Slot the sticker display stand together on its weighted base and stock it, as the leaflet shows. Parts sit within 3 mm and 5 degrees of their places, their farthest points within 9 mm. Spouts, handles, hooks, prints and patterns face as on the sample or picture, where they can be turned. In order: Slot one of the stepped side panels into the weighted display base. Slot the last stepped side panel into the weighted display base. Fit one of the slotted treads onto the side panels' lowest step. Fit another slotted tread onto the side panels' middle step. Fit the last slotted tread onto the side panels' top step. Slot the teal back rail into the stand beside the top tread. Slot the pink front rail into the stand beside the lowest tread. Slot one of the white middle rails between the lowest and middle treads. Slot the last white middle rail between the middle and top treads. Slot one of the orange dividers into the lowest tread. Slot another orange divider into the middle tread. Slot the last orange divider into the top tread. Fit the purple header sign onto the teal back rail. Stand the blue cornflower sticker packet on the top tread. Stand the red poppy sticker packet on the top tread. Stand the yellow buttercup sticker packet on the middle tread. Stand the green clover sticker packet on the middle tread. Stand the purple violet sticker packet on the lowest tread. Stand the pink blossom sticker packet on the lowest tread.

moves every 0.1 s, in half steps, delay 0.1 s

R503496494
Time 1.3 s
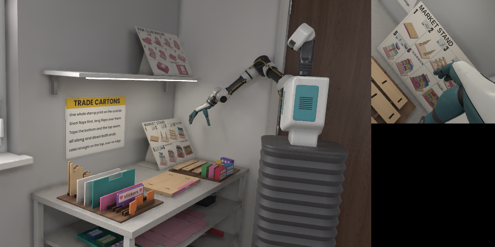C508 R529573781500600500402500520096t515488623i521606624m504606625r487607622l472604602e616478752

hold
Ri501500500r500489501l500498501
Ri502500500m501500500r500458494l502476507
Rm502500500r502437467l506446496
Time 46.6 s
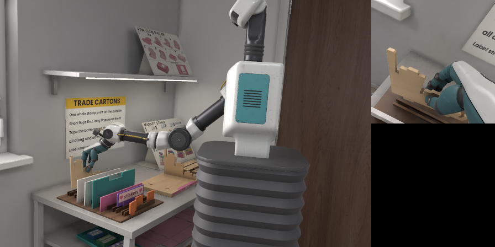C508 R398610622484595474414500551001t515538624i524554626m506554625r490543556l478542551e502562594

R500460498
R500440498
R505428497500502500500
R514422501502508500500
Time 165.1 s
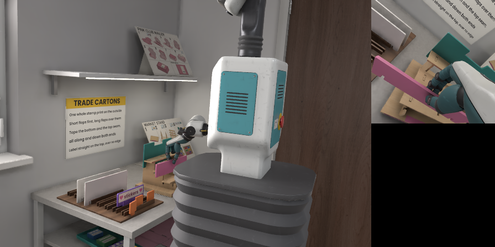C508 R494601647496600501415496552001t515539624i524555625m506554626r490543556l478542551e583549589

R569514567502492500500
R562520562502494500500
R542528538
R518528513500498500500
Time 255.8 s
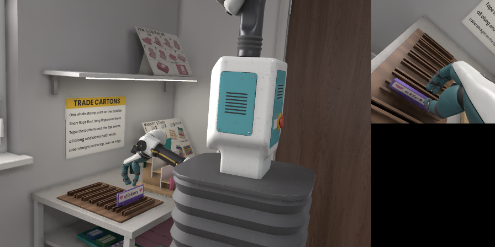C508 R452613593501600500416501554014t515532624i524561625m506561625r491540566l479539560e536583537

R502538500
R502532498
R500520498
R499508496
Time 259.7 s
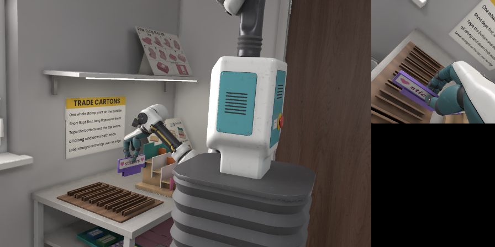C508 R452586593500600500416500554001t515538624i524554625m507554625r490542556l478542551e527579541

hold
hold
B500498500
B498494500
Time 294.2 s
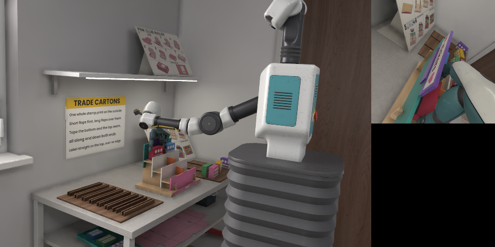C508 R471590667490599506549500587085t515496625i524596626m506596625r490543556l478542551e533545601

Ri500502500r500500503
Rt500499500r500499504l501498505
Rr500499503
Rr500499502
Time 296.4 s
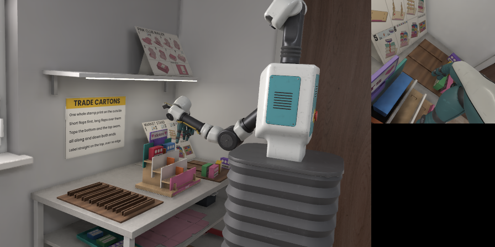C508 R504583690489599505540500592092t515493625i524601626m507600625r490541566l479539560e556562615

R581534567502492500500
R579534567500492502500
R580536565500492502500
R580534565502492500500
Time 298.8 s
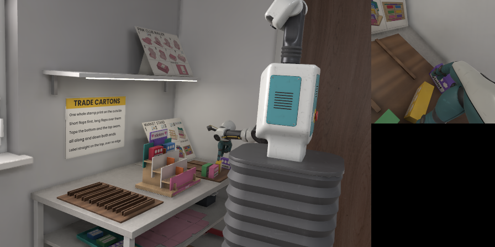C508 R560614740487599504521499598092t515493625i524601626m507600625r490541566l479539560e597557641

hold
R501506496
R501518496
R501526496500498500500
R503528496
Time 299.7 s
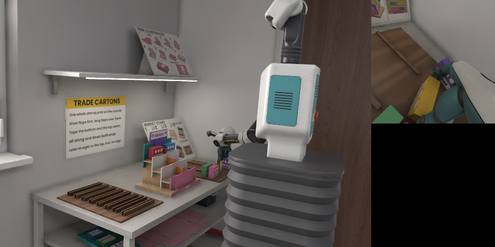C508 R560623740487599503521499598087t515496625i524598626m506598625r490541566l479539560e592557640

R499494494t500504500i500497500m500495500
Rt500504500m500495500
Rt500499500i500498499m500501500
Ri500497499m500501500
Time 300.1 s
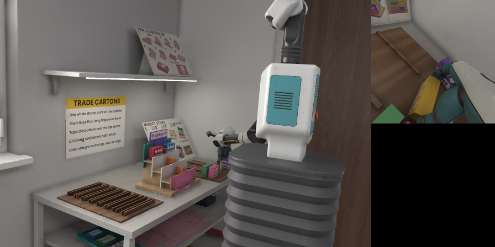C508 R559623739487599504521499598081t515498624i524595626m506594625r490541566l479539560e592558639

Ri500500499
Rt500507501i500500501m500497500
Rt500512501i499498501m500495500r500500498l500500498
Rt500513501i499494501m500493500r500500497l501500497
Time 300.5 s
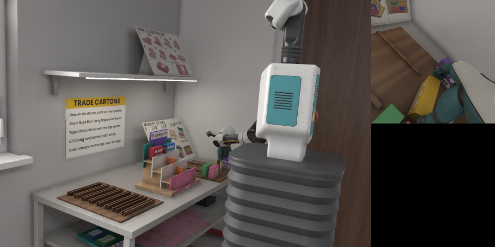C508 R559623739487599504521499598081t515499625i524595625m506595625r490541566l479539560e592558639

R501488496r500500497
R501478494r500500497l501501497
R503468494r500500497
R503462496r500500497l500500498
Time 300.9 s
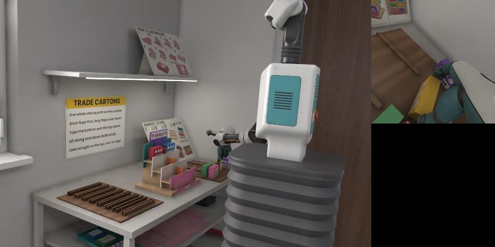C508 R559621739487599504521499598079t515500625i523594626m506594626r490541562l479540556e593558639

R502460498r500500497l500500498
R501466496
R501478496r500501497l500501498
hold
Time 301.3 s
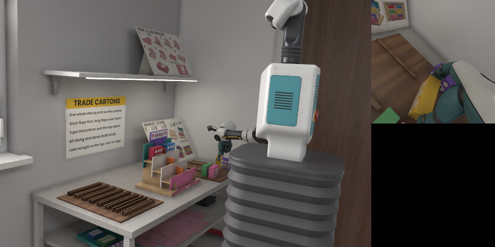C508 R560615739487599504521499598079t515500625i523594626m506594626r490540559l479540553e598557640

hold
R499480496i500495501r499501499l500501499
R497462495
R490442488500502500500
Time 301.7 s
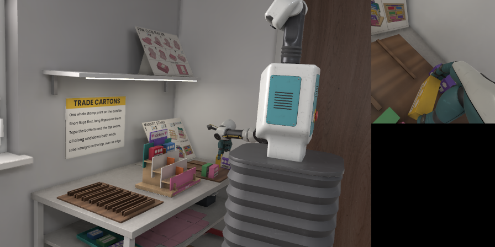C508 R559612739487599504521499598079t515500625i524594626m506594626r490542556l478541552e599557640

R480430476498504502500
R461434456498506500500
R443442443500508500500
R431454431500510500500
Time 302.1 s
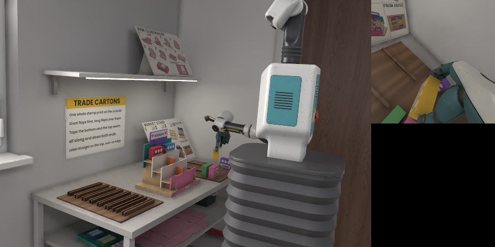C508 R554600733487599504524500597079t515500625i524594626m506594626r490542556l478542551e603556641

R426460428500510500500
R424464427500510500500
R424464427500510500500
R424466425498510500500
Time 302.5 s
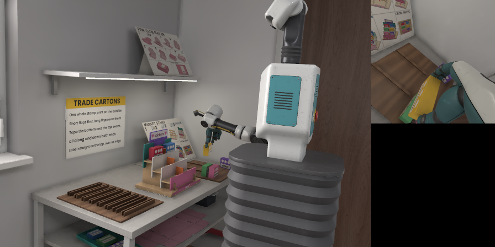C508 R538592718487599505531499595079t515500625i524594626m506594626r490542556l478542551e595562636

R426470426498512500500
R424472425500512500500
R422474425500510500500
R422476423500510500500
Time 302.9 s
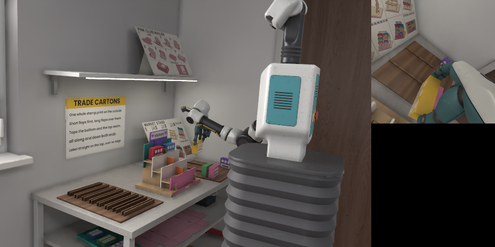C508 R523586703487599506539499592079t515500625i524594626m506594626r490542556l478542551e578566627

R424478423500512500500
R426480424500512502500
R427486430500510502500
R443514453500506500500
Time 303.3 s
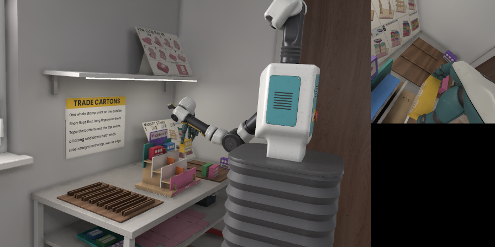C508 R509583689487599507546500589079t515500625i524594626m506594626r490542556l478542551e561565616

R461542481
R476548500
R482532507
R489514504
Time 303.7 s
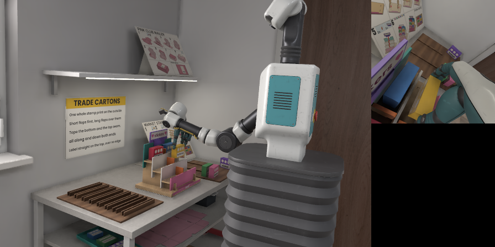C508 R499590684488599507548500588079t515500625i524594626m506594626r490542556l478542551e554564610

hold
R501494496500502500500
hold
hold
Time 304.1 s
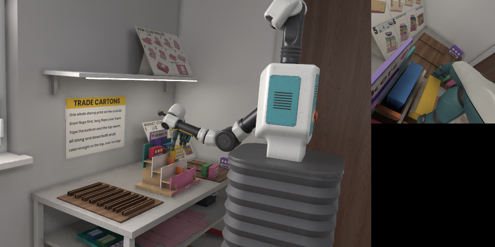C508 R497592685488599507549500587079t515500625i524594626m506594626r490542556l478542551e553563610

hold
hold
hold
R502496498
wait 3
R503506496502500502500
R503514496504500503500
R503522496504498503500
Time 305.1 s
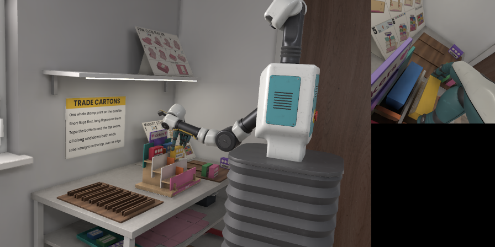C508 R498592685487599507549500587079t515500625i524594626m506594626r490542556l478542551e553563610

R501524496
R501522496
R500514498
R500510498
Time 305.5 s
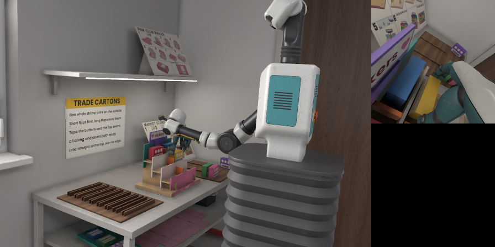C508 R498598685486599509548499588079t515500625i524594626m506594626r490542556l478542551e555565609

R500506498
hold
hold
Rt500505500i500498500m500497500
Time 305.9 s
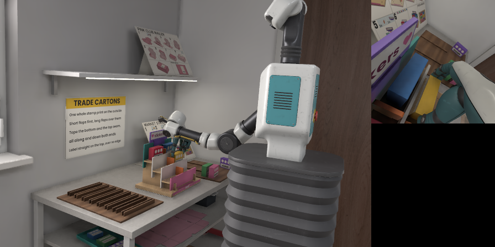C508 R498600685486599509548499588079t515500625i524594626m506594626r490542556l478542551e555565609

Rt500499500i500499500m500499500
Rt500498500i500502500m500502500
Rt500496500i500502501m500504500
Ri500504500
Ri500502500m500504500r500499502l500499501
Rt500499500i500502499r500500504
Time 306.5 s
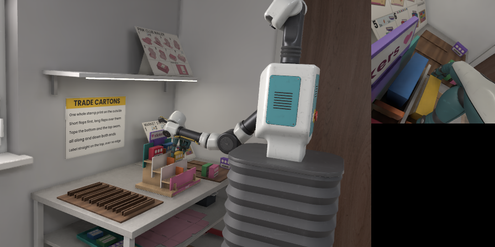C508 R498600685486599509548499588088t515495624i524598626m507598626r490542556l478542551e555565609

Rt500499500r500499503l501498505
Rt500499500r500499506l500500504
Ri500501500l500499503
Rr500500504l500500502
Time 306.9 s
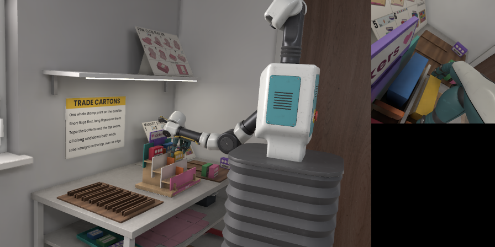C508 R498600685486599509548499588091t515494624i524599625m507600626r490541561l478540555e555565609

Rr500500502
Rr500500502l501500502
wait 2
R501482496l500500501
R503466496
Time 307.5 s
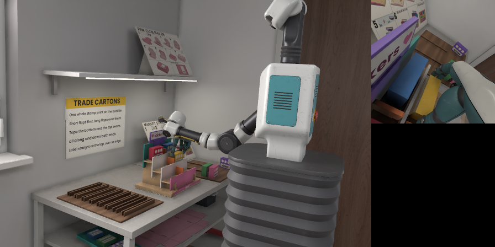C508 R498600685486599509548499588092t515494624i524600625m507600626r490540566l479540559e555565609

R512448490
R525442486
R537450498
R544468518498500498500
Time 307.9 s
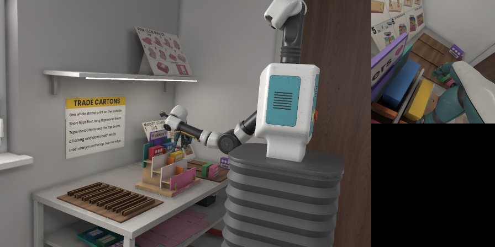C508 R499593684486599509548499588092t515494624i524600625m507600626r490540566l478540559e556566609

R557494543497500493500
R567518559496500491500
R572534566496500491500
R572536566495500493500
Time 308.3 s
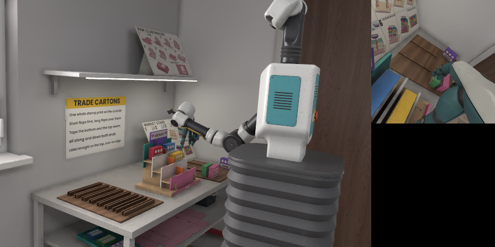C508 R511590692489599507548499588092t515494624i524600625m507600626r490540566l478540559e563566616

R570536563497500493500
R570540561497500493500
R569544559497500493500
R567548559497500493500
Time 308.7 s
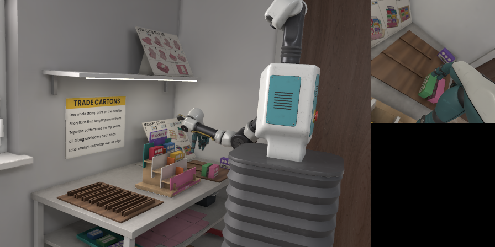C508 R526599706495600504548499588092t515494624i524600625m507600626r490540566l478540559e573565625

R563548556497500493500
R556546551497500493500
R537540533
R518532513
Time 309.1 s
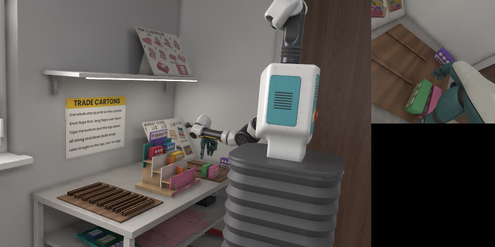C508 R539609718500600501548500588092t515494624i524600625m507600626r490540566l478540559e577562631

R504516499
hold
hold
hold
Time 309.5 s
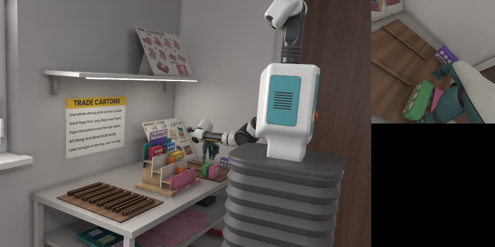C508 R541614720500600501548500588092t515494624i524600625m507600626r490540566l478540559e577562631

R502506498
R500516498
R500526498498498498500
R500530498
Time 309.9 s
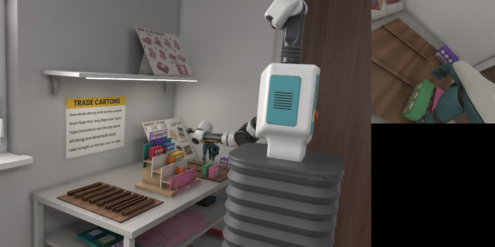C508 R541616720500600501548499588092t515494624i524600625m507600626r490540566l478540559e576561631

R501526496500500500500
R501514496
R503504496
hold
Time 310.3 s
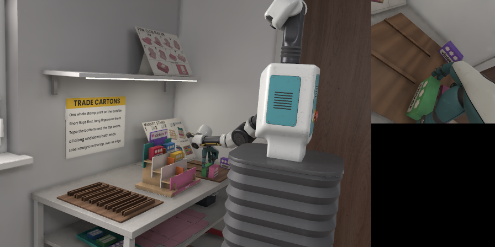C508 R541622720501600500547500588092t515494624i524600625m507600626r490540566l478540559e573561631

hold
Rt500505500i500495500m500496500
hold
Rt500504500i500496500m500496500
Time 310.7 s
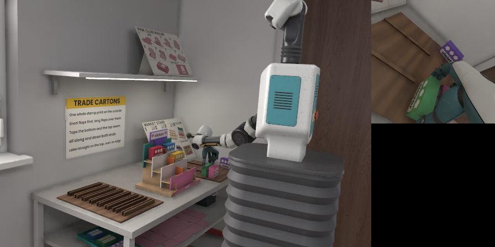C508 R541623720501600500547500588086t515497625i524597626m507598626r490540566l478540559e573561631

Rt500504500i500496500m500495500
Rt500499500i499500500
Rt500501500m500500499
Rt500506501i500498500m500499500r500500499
Rt500512501i500495500m500497500r500500497l501500498
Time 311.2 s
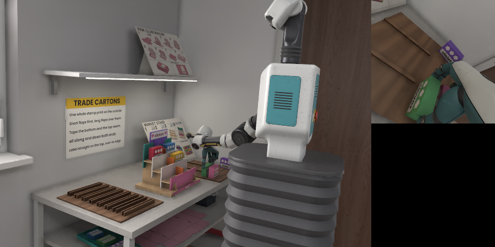C508 R541623720501600500547500588083t515497624i523595625m506595625r490540566l478540559e573561631

Rt500513501i500494501m500494500
Rr500500497l501500497
Rt501512501i500493501m500493500r500500497
Rl501500498
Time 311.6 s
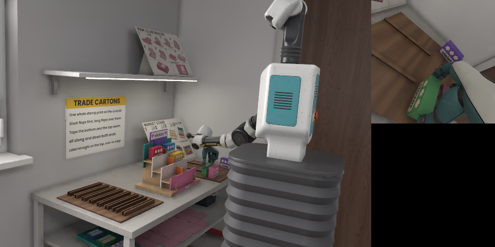C508 R541623720501600500547500588079t515500625i523595626m507595625r490540563l479540557e573561631

Rr500500497l500500498
hold
Rr500501497l500500498
hold
R500494498r500501498l500501498
R500484498
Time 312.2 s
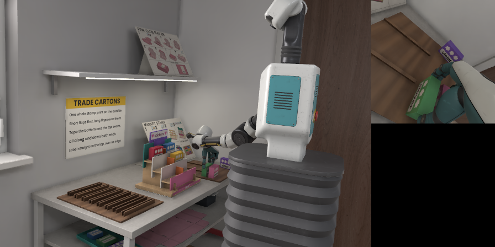C508 R541623720501600500547500588079t515500625i524594626m507594625r490541558l479540553e573561631

R501472496
R503454496r500501499l500501499
R503440496
R500438498
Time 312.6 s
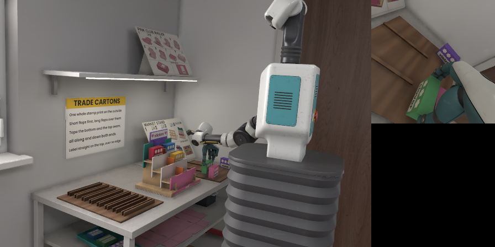C508 R541616720501600500547499588079t515500625i524594626m507594625r490542557l478541552e575561631

R501450496r499501499
R501470496
hold
hold
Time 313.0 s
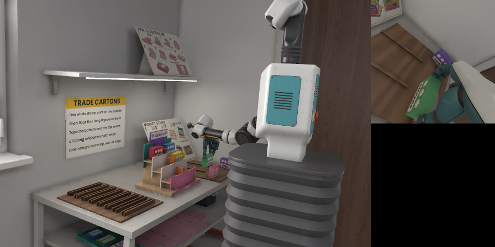C508 R541609720501600500547500588079t515500625i524594626m507594625r490543556l478542551e578561632

hold
R501478496
R496460491
R482444474
R465436455
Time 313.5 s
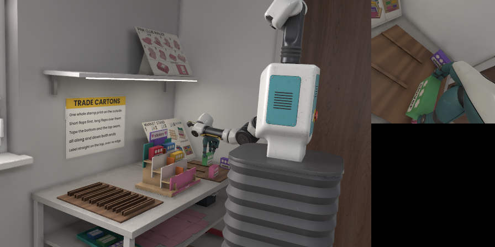C508 R541605720501600500547500588079t515500625i524594626m507594625r489543556l478542551e578561633

R448436438
R438440428
R435446423500502500500
R435446423
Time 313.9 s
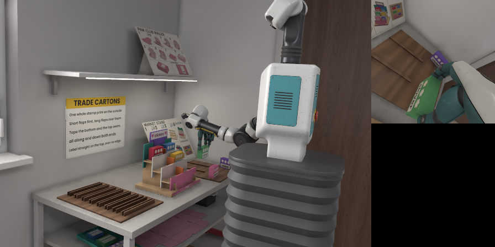C508 R533595710501600501547499588079t515500625i524594626m507594625r489543556l478542551e574563629

R437446424
R435446421500500502500
R435450421
R433456419
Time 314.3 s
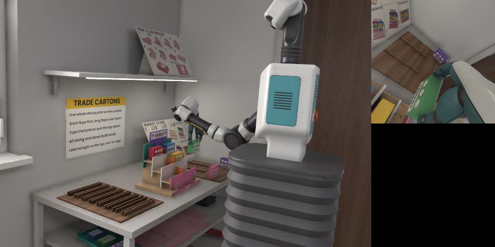C508 R517583693500600501548499588079t515500625i524594626m507594625r489543556l478542551e562563620

R431466419
R430478416
R430490414502502500500
R430502416502502502500
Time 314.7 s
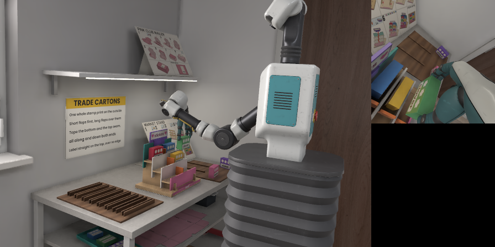C508 R505576678500600501548500588079t515500625i524594626m507594625r489543556l478542551e549560609

R431516419
R438530428
R457552458
R474566489
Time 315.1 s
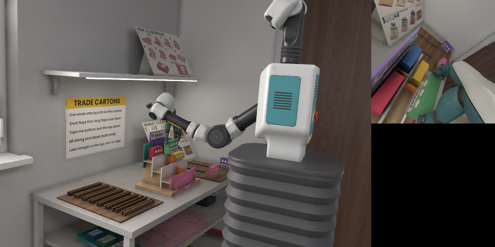C508 R490579661499600502549499587079t515500625i524594626m507594625r489543556l478542551e541558596

R482558507
R486536512
R491514506
hold
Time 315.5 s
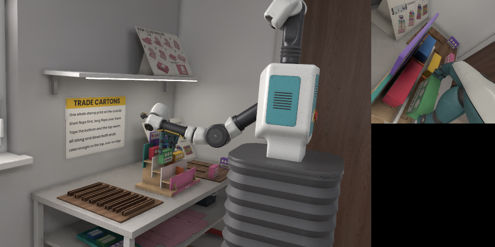C508 R484592659499600501549499587079t515500625i524594626m507594625r489543556l478542551e540557596

hold
hold
R498504498
R498514498498500498500
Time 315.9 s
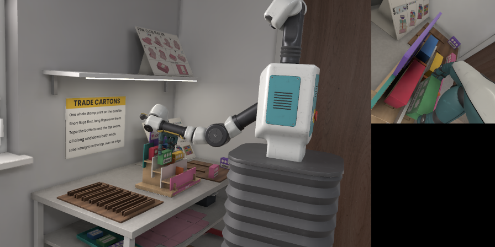C508 R483592660499600501549499587079t515500625i524594626m507594625r489543556l478542551e540557596

R498520498
R500522498
R501518496
R501512496
